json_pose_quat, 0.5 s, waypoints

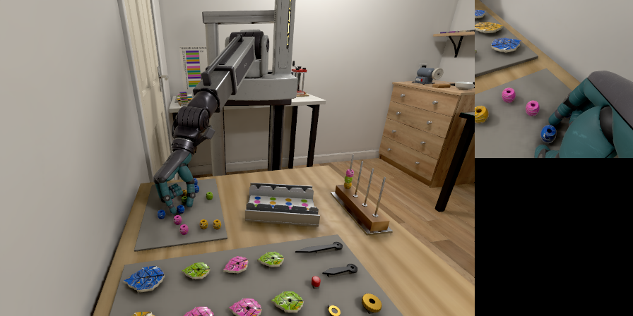R 737 -170 23, 32 28 -91, 66 -75 0, 12, tips 15 26 121, 15 70 123, 6 36 87, -9 31 79, -18 32 71. Camera 1247 -14 372, -92 -3 -40, -2 100 -2
{"arm": {"position": [0.737, -0.170, 0.023], "rotation": [0.078, -0.913, -0.345, -0.203], "gripper": 0.012, "thumb": [0.015, 0.026, 0.121], "index": [0.015, 0.070, 0.123], "middle": [0.006, 0.036, 0.087], "ring": [-0.009, 0.031, 0.079], "little": [-0.018, 0.032, 0.071]}}

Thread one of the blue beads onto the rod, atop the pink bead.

{"arm": {"gripper": 0.000, "thumb": [0.015, 0.036, 0.122], "index": [0.015, 0.062, 0.123], "ring": [-0.009, 0.031, 0.078]}}
